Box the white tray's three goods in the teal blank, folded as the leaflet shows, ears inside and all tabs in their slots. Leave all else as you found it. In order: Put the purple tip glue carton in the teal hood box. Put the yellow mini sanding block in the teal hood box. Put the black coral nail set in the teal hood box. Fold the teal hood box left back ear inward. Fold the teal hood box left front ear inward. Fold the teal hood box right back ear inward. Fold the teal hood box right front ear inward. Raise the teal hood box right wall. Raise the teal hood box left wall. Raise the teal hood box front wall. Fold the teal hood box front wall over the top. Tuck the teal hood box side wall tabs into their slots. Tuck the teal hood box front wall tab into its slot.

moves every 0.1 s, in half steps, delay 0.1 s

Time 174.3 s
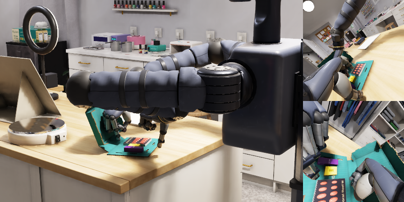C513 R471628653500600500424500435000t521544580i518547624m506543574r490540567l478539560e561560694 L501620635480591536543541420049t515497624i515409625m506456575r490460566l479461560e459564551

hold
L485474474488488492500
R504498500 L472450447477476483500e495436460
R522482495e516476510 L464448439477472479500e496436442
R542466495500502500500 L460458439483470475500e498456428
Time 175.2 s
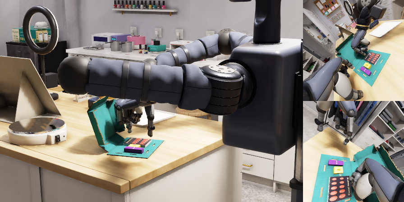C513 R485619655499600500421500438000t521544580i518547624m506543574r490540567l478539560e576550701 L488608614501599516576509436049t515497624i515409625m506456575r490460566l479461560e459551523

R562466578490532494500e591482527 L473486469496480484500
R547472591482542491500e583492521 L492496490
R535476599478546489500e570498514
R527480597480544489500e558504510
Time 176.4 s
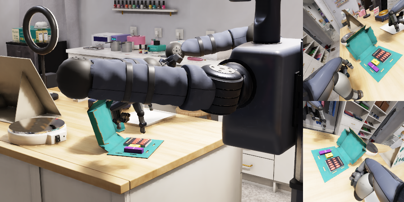C513 R500609682504598483402500478000t521544580i518547624m506543574r490540567l478539560e599548706 L484606608509598515584500445049t519495625i515407625m506457576r490460566l479461560e460551517

Lt555442478i507465486m497446550r497476546l497492529
Lt536426460i509463479m498403527r493425547l487457543
Lt499431456i508476483m500406492r493397510l478424523
Lr496423483l483432498
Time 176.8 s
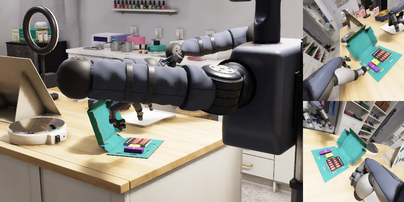C513 R500609682504598483402500478000t521544580i518547624m506543574r490540567l478539560e599548706 L484606608509598515584500445037t575416586i525364605m504365617r484389619l464419605e460551517

Lt485483490i502495494m501489492r500475487l493468488
Lt493498501i497508507m500508506r500499499l499491493
Lt495513509i491537524m499546520r501521513l500504502
Lt489527512i491569527m500588501r504570511l507535512
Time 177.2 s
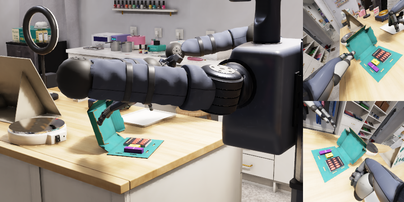C513 R500609682504598483402500478000t521544580i518547624m506543574r490540567l478539560e599548706 L484606608509598515584500445017t557402581i522373612m504368618r483367608l458385593e460551517

Lt478539507i496577513m502588463r506592476l516569495
Lt469541495i499550501m502551453r505568450l517564468
Lt477529493m502515468r503525456l505537461
Lt487517497i499504499r501503481l505509476
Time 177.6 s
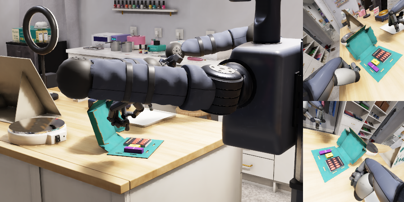C513 R500609682504598483402500478000t521544580i518547624m506543574r490540567l478539560e599548706 L484606608509598515584500445000t529449584i517447626m506455579r490460572l475461571e460551517

Lt493506497i500504499m500501495r500500494l503501492
R500502494500496502500 L496494504500502500500t498502498i500503499l501500495
R503508468502480510500 L473464529496508504500t498501498i501503499m500500499r500500499l501499496
R506516440506464516500 L448432556492516506500t499501499
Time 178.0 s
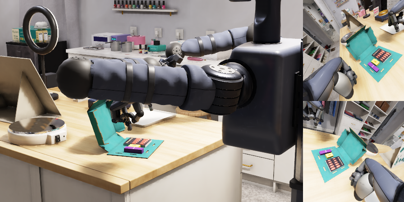C513 R500609681503599484403499475000t521544580i518547624m506543574r490540567l478539560e599549706 L483604609509599514583500444000t522455581i517451625m506456574r490460566l477462561e460549518

R506518428507456520500 L440418570490520508500
R504520426505454520500e490524502 L440422574490518508500e502456550
R506520426505454520500 L445442584492512508500e504460572
R506520424505454520500 L449466598494506506500
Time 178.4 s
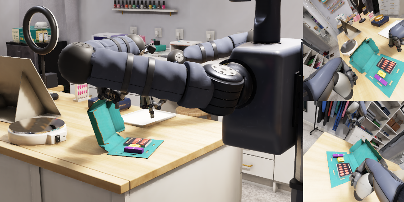C513 R501614665493599488418488444000t521544580i518547624m506543574r490540567l478539560e597555707 L470588625505600505575500434000t521456580i518454624m506457574r490460566l478461560e461540530

R506522424505454520500 L453482609496502506500
R506530428505456520500 L455494613496500506500
R504548448504468514500 L457512601498498506500
R503564470502480508500e482540495 L463528581498498506500e514514574
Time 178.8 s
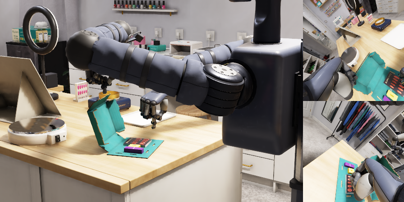C513 R502620649482598488443480420000t521544580i518547624m506543574r490540567l478539560e592563706 L459584648502600501574499432000t521456580i518454624m506457574r490460566l478461560e462540553

R502558486502490504500e490530498 L479536545e509512544
R500542496e494522498 L492534514
R500532498e496518498 L498530498
R500526498e496514498 L502524496502500500500
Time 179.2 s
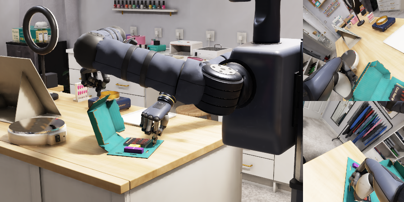C513 R502631647481597488449480416000t521544580i518547624m506543574r490540567l478539560e590569706 L455591656500600499574500433000t521456580i518454624m506457574r490460566l478461560e463542559

R502518500500500500500e502508500 L510516494
Ri499503501e502508500 L520512493
Ri499504501 L538504489
L559498484i499498501
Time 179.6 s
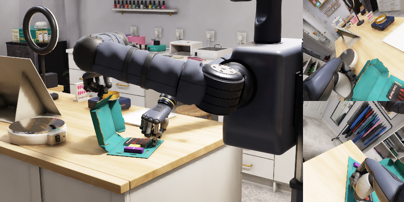C513 R502631646479597488449479416000t521544580i518545624m506543574r490540567l478539560e590569706 L459594655500600500574500433000t521456580i518454624m506457574r490460566l478461560e463542558

R502518502 L571498480
L573502478i499497501e504484498
L573510478e506486504
L567518480e504494508
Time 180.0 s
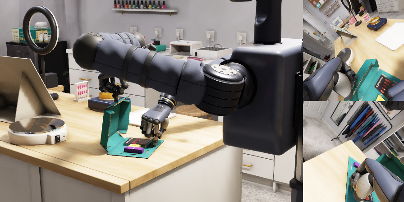C513 R502632646479597488449479416000t521543580i518545624m506543574r490540567l478539560e590569706 L474594650500600501574501433000t521456580i517451625m506457574r490460566l478461560e464540557

L544522487
Ri499505502 L520520495i500501500
L504520500
L496520502
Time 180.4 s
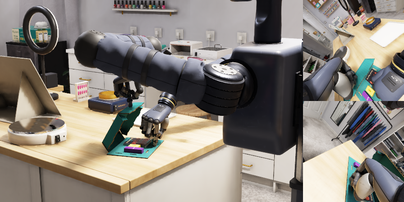C513 R502631647479597488449479416000t521544580i517546624m506543574r490540567l478539560e590569706 L483598647500600500574501433000t521456580i517453624m506457574r490460566l478461560e464541559

Ri499505502 L494522502i499500500
Ri499506502 L496524500
L500526500i499498501
L502526500i499496501
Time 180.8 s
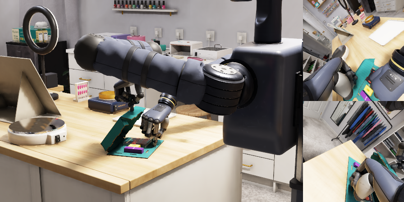C513 R502631647479597488449479416000t521544580i517547624m506543574r490540567l478539560e591569706 L483602647500600500574500433000t521456580i518455623m506457574r490460566l478461560e463543559

L502520500
Ri499506502
Li499496501
L498510502
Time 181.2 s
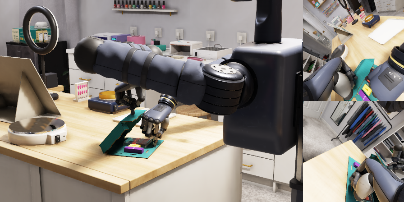C513 R502631647479597488449479416000t521544580i517547624m506543574r490540567l478539560e591569706 L484604647500600501574501433000t521456580i518454624m506457574r490460566l478461560e463544560

Ri499507502
hold
Li499495502
L498508496
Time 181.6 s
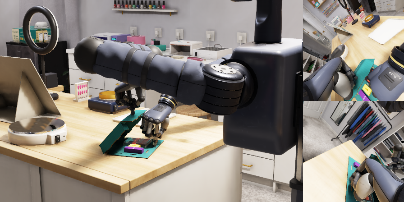C513 R502631647479597488450479416000t521544580i517547624m506543574r490540567l478539560e591569706 L484604647500600501574501433000t521456580i518454624m506457574r490460566l478461560e463544560

L501506474
Ri498508502 L498506446i499495501e487494452
L492504426502498496500e484496429
L485502417504496492500e483506411
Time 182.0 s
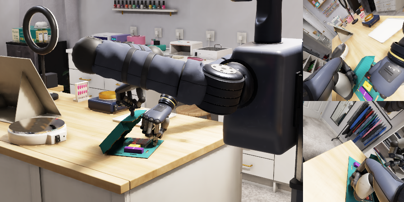C513 R502631647479597488450479416000t521544580i517547624m506543574r490540567l478539560e591569706 L484603640500600501574501433000t521456580i517451625m506457574r490460566l478461560e461543550

Ri498508502 L477498413506492486500i499496501e485512393
R500512500i498509502 L469498413511490482500e492518376
R500490502 L458498425515488482500
R498464508500504496500i498508502 L448498444515488482500i500499500
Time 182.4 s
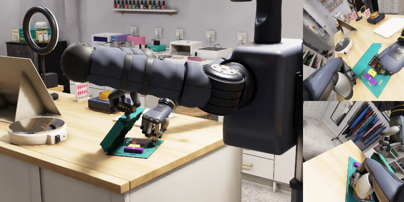C513 R502631647480597488449479416000t521544580i517550625m506543574r490540567l478539560e591569706 L478603620511599511579498439000t521456580i517451625m506457574r490460566l478461560e459547525

R497448530496518490500i500502500e512460504 L431498480517486481500i500501500
R498450554495534482500i500497499 L418500511519484479500i500499500
R498460572495544478500i501496499 L409502525519482481500i500499500
R496466580495548476500 L413504525517484483500e500514492
